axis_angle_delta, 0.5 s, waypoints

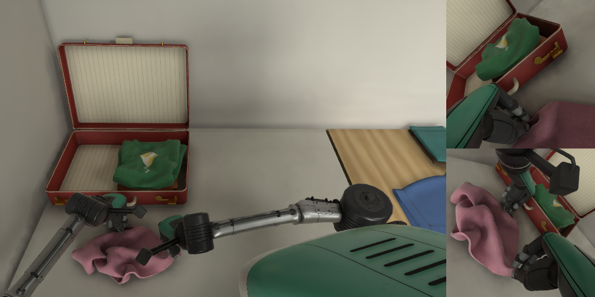R 467 205 45, 1 1 -100, 93 37 1, 0, tips 16 41 125, 22 55 126, 4 54 126, -13 47 122, -28 49 109. L 582 338 17, 1 -1 -100, -99 16 -1, 0, tips 14 -39 125, 22 -52 126, 6 -50 125, -13 -47 122, -28 -49 109. Base. Camera -8 182 769, 75 -14 -65, -15 -99 4

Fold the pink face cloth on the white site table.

right position: 0.1 -0.7 2.0; rotation: -0.01 0.00 1.00 5.0; thumb: 0.4 3.9 -2.2; index: -0.3 -2.3 -1.1; middle: 0.1 -1.2 -0.6; ring: 0.0 0.0 0.0; little: 0.0 0.1 0.0
left position: -0.5 -0.2 2.9; rotation: 0.22 0.97 0.03 0.4; thumb: 0.6 -4.0 -2.2; index: -0.3 2.5 -1.2; middle: -0.2 1.1 -0.6; ring: 0.0 -0.1 0.0; little: 0.0 0.0 0.0
base: 0.0 0.0 0.0
